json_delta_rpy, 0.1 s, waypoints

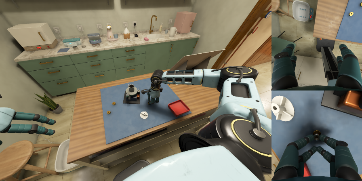R 423 -341 42, 0 0 -100, 96 -28 0, 11, tips 19 -13 130, 19 14 130, -19 6 130, -19 -6 130. L 352 213 296, 0 0 -100, 0 -100 0, 112, tips 19 66 131, 19 -66 131, -19 -66 131, -19 66 131. Base. Head -28 47. Camera 123 -39 584, 60 -33 -73, -47 -88 0

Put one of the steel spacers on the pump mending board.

{"right": {"position": {"x": 1.3, "y": 0.1, "z": -7.9}, "rotation": {"roll": 0.1, "pitch": -0.2, "yaw": 0.9}, "grip": 0.00, "thumb": {"thumb_x": 0.0, "thumb_y": 4.2, "thumb_z": -1.3}, "index": {"index_x": 0.0, "index_y": -7.3, "index_z": -2.6}, "middle": {"middle_x": 0.0, "middle_y": -6.3, "middle_z": -2.8}, "ring": {"ring_x": 0.0, "ring_y": 5.7, "ring_z": -2.7}}, "left": {"position": {"x": 0.1, "y": 0.7, "z": -0.2}}, "base": {"forward": -0.3, "left": -0.4, "turn_left": 0.0}, "head": {"pan": 0.2, "tilt": 0.0}}
